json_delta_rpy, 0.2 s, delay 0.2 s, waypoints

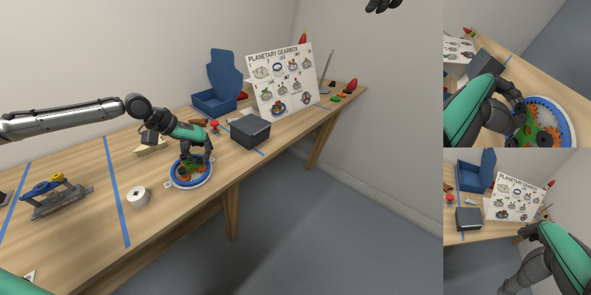R 520 -142 388, 0 1 -100, 99 16 1, 96, tips 15 -12 123, 21 106 124, 4 106 125, -13 107 122, -28 104 102. L 498 195 57, 0 1 -100, -55 84 1, 16, tips 15 -30 124, 24 -61 125, 6 -61 125, -10 -43 56, -22 -42 51. Base. Camera 204 23 385, 72 23 -66, 25 -97 -7

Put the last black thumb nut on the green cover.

{"right": {"position": {"x": -0.1, "y": 0.3, "z": -0.1}}, "left": {"position": {"x": 0.6, "y": -0.2, "z": -2.1}, "rotation": {"roll": 0.2, "pitch": 0.5, "yaw": -48.1}, "grip": 0.01, "thumb": {"thumb_x": 1.5, "thumb_y": -16.5, "thumb_z": -5.0}, "index": {"index_x": -1.0, "index_y": 8.5, "index_z": -3.0}, "middle": {"middle_x": -0.1, "middle_y": 8.1, "middle_z": -3.2}, "ring": {"ring_x": -0.1, "ring_y": -0.2, "ring_z": -0.1}, "little": {"little_x": 0.3, "little_y": 0.0, "little_z": 0.0}}, "base": {"forward": -0.2, "left": 0.3, "turn_left": 0.0}}
